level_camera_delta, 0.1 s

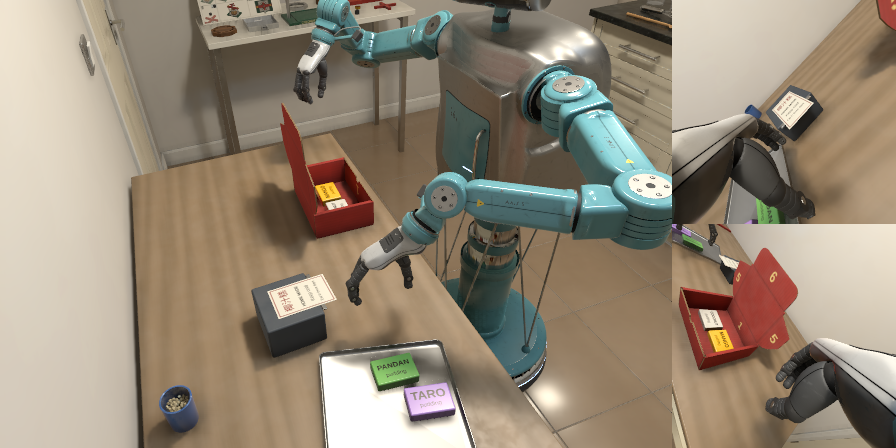R -92 568 1280, 0 100 0, -71 0 -70, 27, tips 15 26 125, 21 68 126, 4 68 125. L 46 668 647, 0 100 0, 97 0 26, 85, tips 15 3 125, 21 -97 126, 4 -97 125. Base. Camera 769, -4 62 78, 100 6 0

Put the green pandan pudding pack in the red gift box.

R500500500500500500501t500500500i500500500m500500500 L508508438499501500499t500500500i500500500m500500500 B500500500
